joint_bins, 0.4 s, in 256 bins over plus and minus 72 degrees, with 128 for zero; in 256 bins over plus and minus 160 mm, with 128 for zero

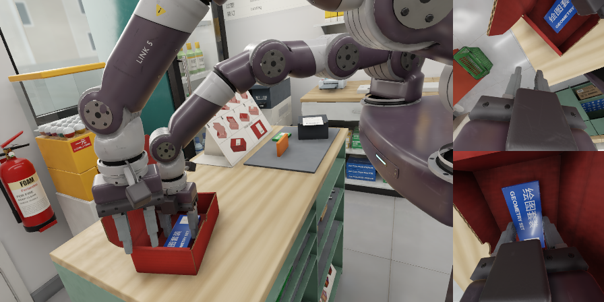R joints -26 82 -9 53 -2 51 -65, 575 53 24, 5 0 -100, 100 3 5, 57. L joints 5 51 -7 89 0 41 -65, 556 230 147, 8 0 -100, -86 -50 -7, 30. Torso joints 783. Base. Camera 304 557 432, 23 -90 -37, -97 -19 -14

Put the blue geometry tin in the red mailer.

128 127 128 129 128 129 128 196 128 127 128 129 128 128 128 83 128 128 128 128
